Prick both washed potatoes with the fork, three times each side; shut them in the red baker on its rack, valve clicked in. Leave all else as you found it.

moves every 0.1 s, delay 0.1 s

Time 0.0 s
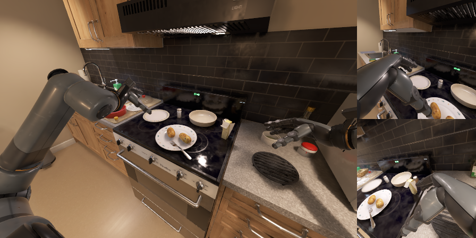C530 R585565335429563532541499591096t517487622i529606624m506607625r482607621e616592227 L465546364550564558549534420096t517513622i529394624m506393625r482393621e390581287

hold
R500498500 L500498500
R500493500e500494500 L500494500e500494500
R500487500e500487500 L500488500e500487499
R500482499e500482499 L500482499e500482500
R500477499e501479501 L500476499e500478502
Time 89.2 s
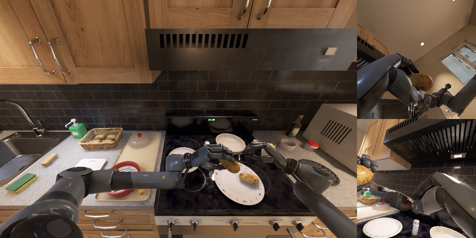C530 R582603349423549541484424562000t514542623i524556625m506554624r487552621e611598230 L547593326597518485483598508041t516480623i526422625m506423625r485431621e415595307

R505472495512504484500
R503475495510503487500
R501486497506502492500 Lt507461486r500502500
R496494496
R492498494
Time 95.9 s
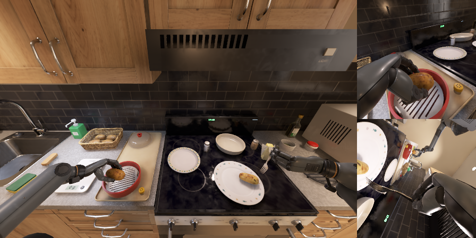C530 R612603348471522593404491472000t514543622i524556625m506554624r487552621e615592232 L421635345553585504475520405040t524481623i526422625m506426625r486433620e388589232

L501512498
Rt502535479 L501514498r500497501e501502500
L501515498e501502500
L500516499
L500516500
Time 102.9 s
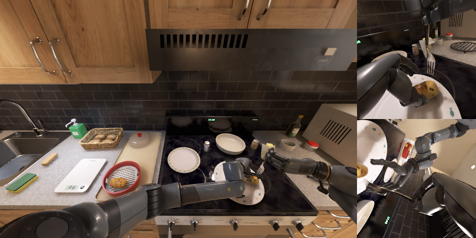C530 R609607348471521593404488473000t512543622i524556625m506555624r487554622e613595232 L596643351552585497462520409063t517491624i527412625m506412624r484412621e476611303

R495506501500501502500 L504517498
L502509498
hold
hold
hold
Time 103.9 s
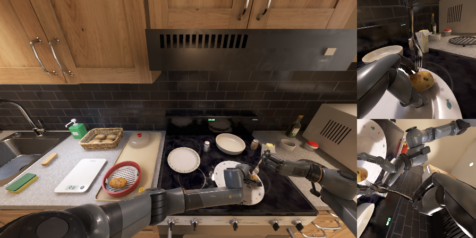C530 R605611349472521594405484475000t513543622i524556625m506555624r487553621e611598232 L599654350552585497462520410064t517494624i527413625m506412624r484413621e479612300

R501500500
hold
hold
L499500500
Lt499500500
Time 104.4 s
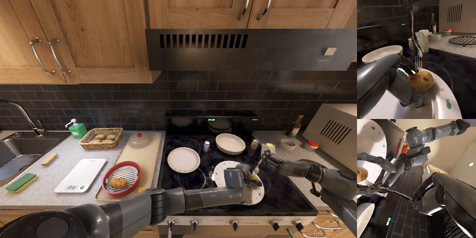C530 R605611349472521594405484474000t513543622i524556625m506555624r487553621e611598232 L598654350552585497462520410065t517494624i527413625m506412624r484413621e479611300

Lm500501501r500501500
L499498500t500494500i499506500m500507500r501506500
L499496500t500489500i499511500m500512500r501512500
L500496500t500489500i499511500m500512500r501512500
Lt500490500i499511500m500508500r501512500
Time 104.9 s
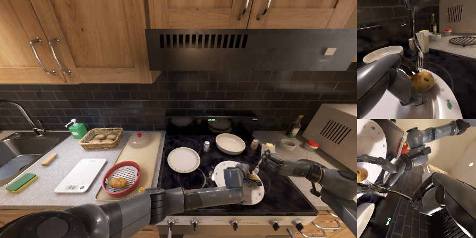C530 R605611349472521594405484475000t513543622i524556625m506555624r487553621e611598232 L598653350552585497462520410050t517487624i526421625m506420625r485421621e478612300

Lt500503500i499512500m500496500r501511500
L500499499t501491499i500505499m500503499r500502500
Lt502473494i499511497m500507498r500503499
Lt504456486i499516494m500513496r500497500
L500499500i498520494m500511497r500506498
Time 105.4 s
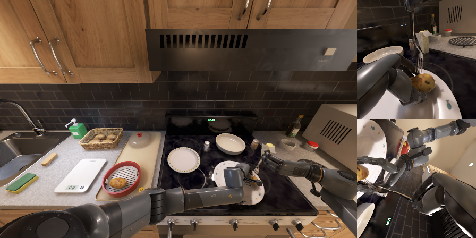C530 R605611349472521594405484475000t513543622i524556625m506555624r487553621e611598232 L598652350552585497462520410043t517485624i526427625m506424624r485428622e478612300

Lt504459486i498525493m500515496
Lm500517496
hold
Lm500515496
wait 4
R500500499
R503502498501500502500
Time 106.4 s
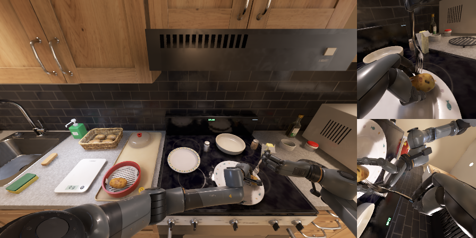C530 R605611349472521594405484475000t513543622i524556625m506555624r487553621e611598232 L598652350552585497462520410040t517482624i526427625m506425625r485428621e479611300

R505505496502500503500
R506506495502500504500t507535480i498480490r501491496
R505506496501500503500
R503506498500500502500
R500508499
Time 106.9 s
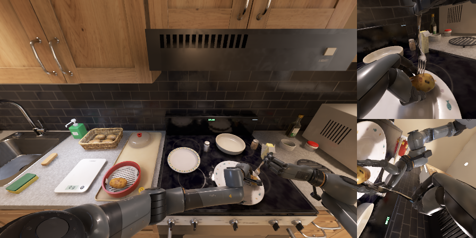C530 R608613348471517594406480474000t513543622i524556625m506555624r487553621e610599232 L598652350552585497462520410040t517482624i526427625m506425625r485428621e478611300

R498509500 L500498500
R499510500
R499511500
R499511500
R499511500
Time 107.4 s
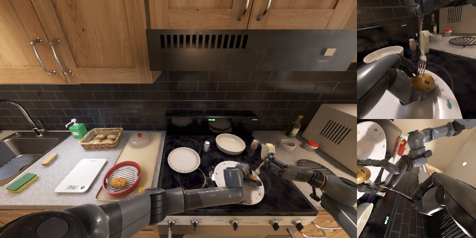C530 R609614348470515594406479474000t513543622i524556625m506555624r487553621e610600233 L598653350552585497462520410040t516483624i526427625m506425625r485428621e479612300

R499512501
hold
R498511500t510536479i498478489m500488494r500494497
R499511500
R499511500
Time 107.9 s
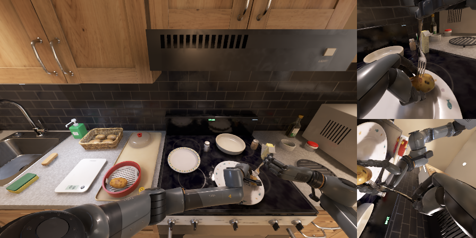C530 R608614348470515594406479474000t512543622i524556625m506555624r487553621e610600233 L598653350552585497462520410040t516483624i526427625m506425625r485428621e479612300

R499511501
R499511501
R499512500
R499512500
hold
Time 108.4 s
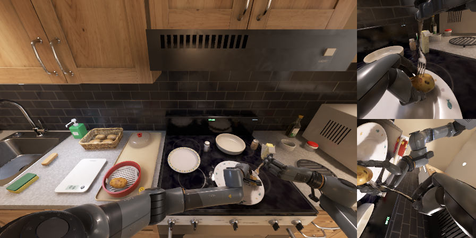C530 R608615348470515594406479474000t512543622i524556625m506555624r487553621e609600234 L598653350552585497462520410040t516483624i526427625m506425625r485428621e479612301

R499512501
Lt507458485i498523493r500505499
R498512501
hold
R499512500
hold
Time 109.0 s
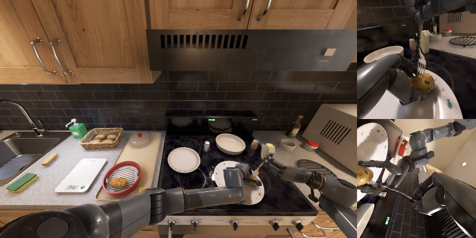C530 R608616348470515594406479474000t512543622i524557625m506555624r487553621e609600234 L598653350552585497462520410040t516483624i526427625m506425625r485428621e479612301

hold
R500501501499500499500
R500500500
R500493500499500499500
R499486499
R495486501499500497500
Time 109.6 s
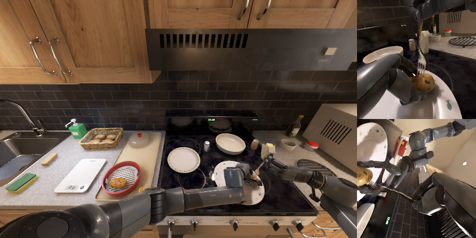C530 R608614347470516594406479474000t513543622i524556625m506555625r487553621e609600232 L598652350552585497462520410040t517483624i526427625m506425625r485428621e478611300

R490490503499500496500
R491496504
R495501502500500499500
R497506501
R499511500
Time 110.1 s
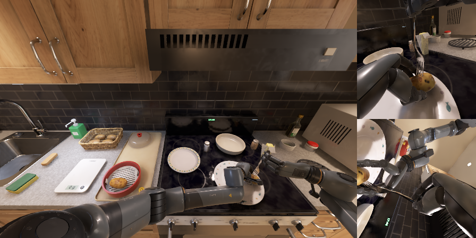C530 R605611349471519594405483474000t513543622i524556624m506555625r487554621e611599231 L599651350553585497462520410040t518483624i526427625m506425625r485428621e478611300

R499510499
R499508499
R498508499 Lt504459486r500506499
R498509500
R499509500
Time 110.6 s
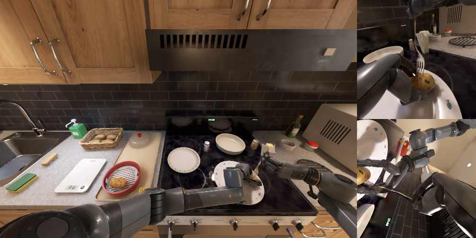C530 R605613349471518594405483474000t512543622i524556624m506555625r487554621e610599232 L598652350552585497462520410040t518483624i526427625m506425625r485428621e478612300

R499509500
hold
R498510500
hold
R498511500
hold
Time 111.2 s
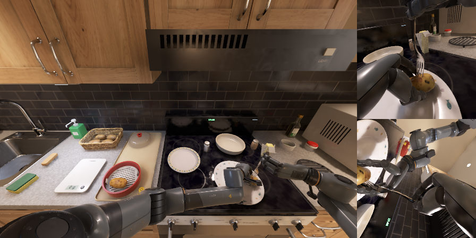C530 R605614349471518594405483474000t512543622i524556624m506555625r487554621e610600233 L598652350552585497462520410040t517483624i526427625m506425625r485428621e479612300

R498512500
R499513500
R499514500
R498514500498500499500
R498514500
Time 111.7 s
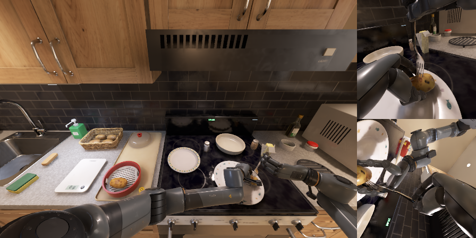C530 R605615349471517594405482474000t512543622i524556624m506555625r487554621e610600233 L598652350552585497462520410040t517483624i526427625m506425625r485428621e479612301

hold
hold
hold
R499509500
R499505499
R499495499
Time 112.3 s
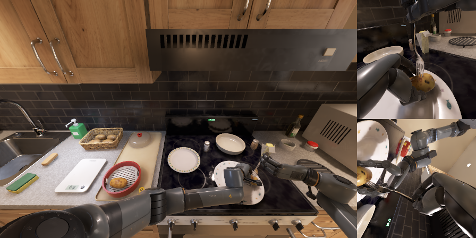C530 R605615349471518594405482474000t512543622i524556624m506555625r487554621e610600233 L598652350552585497462520410040t517483624i526427625m506425625r485428621e479612300

R500485500
R500480500
R500479499
R499483500
hold
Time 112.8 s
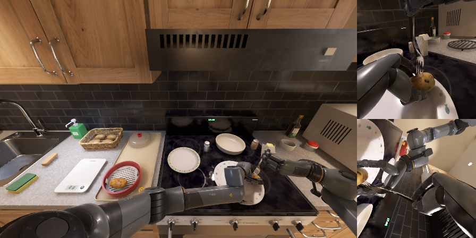C530 R605608349471520594405483474000t513543622i524556624m506555625r487554621e612598231 L599650350553584497462521410040t518483624i526427625m506425625r485429621e478611301

R496504501499500499500 Lt502459485m500515495
R493506502499500498500
R493505502
R496502501499500499500
R498501500
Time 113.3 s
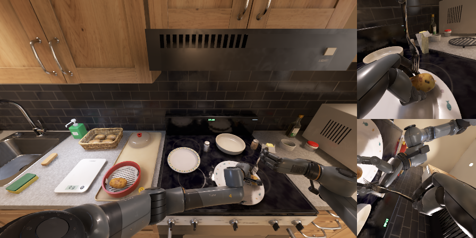C530 R602608350471521594405484474000t513543622i524556624m506555625r487554621e612597231 L598652350552585497462520410040t517483624i526427625m506425625r485428621e478611300

hold
hold
hold
R500501500
R500503500
R500504501501499501500
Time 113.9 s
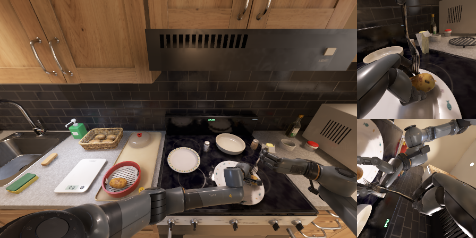C530 R602608350472521593405485474000t513543622i524556624m506555625r487554621e612597231 L598652350552585497462520410040t517483624i526427625m506425625r485428621e478611300

R500505501
R500505500t508536479
R500506500
R500507499
R500506499
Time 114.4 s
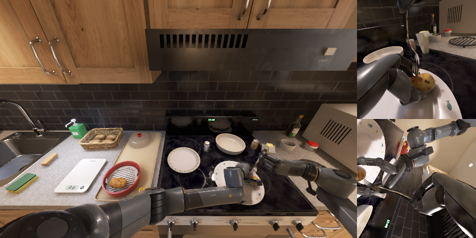C530 R602611350470520593405484473000t513543622i524556624m506555625r487554621e611598232 L598652350552585497462520410040t517483624i526427625m506425625r485428621e478611300

R499507500
R499507500
R499507500
R500509499
R500510499
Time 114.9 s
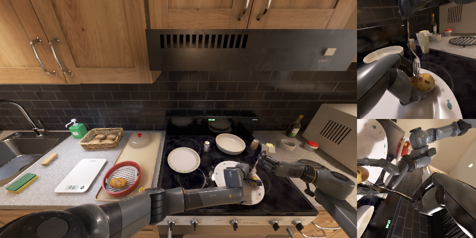C530 R603613350470520594405484473000t512543622i524556624m506555625r487554621e610599233 L598652350552585497462520410040t517483624i526427625m506425625r485428621e479612300

R500511499
R500512500
hold
R500510500
R500510499
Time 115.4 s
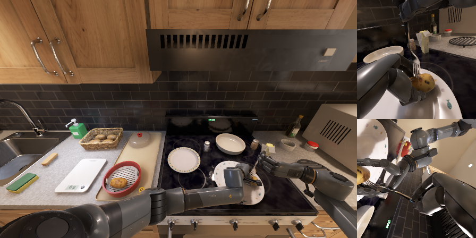C530 R603614351470519594405484473000t512543622i524556624m506555625r487554621e610599234 L598652350552585497462520410040t516483624i526427625m506425625r485428621e479612300

R500511499
R500511500
R500511500
R500511500
hold
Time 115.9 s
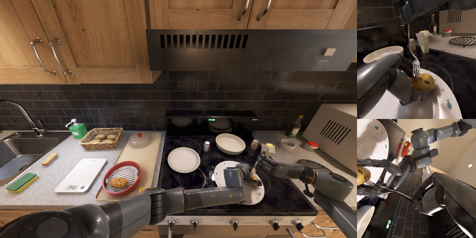C530 R603615351470519594405484473000t512543622i524556624m506555625r487554621e610600234 L598652350552585497462520410040t516483624i526427625m506425625r485428621e479612301

R500512499
hold
hold
R500512500
hold
Lt506458485r500507498
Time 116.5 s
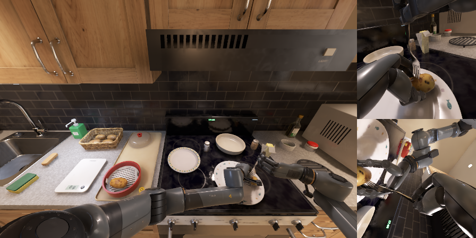C530 R603615351470519594405484473000t511543622i524556624m506555625r487554621e609600234 L598652350552585497462520410040t516483624i526427625m506425625r485428621e479612300

hold
hold
R501502500499500500500
R500502500499500499500
R500493500 Lr500506499
R500482499499500499500 L499498500
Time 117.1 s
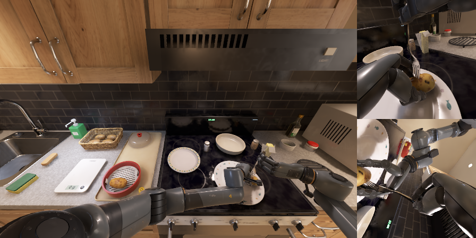C530 R602615350470519593405484473000t512543622i524556624m506555625r487554621e609600233 L598652350552585497462520410040t517483624i526427625m506425624r485428621e479611300

R500477499
R501479499501500501500
R512488495503500504500
R522499491503500507500
R520510491502500507500
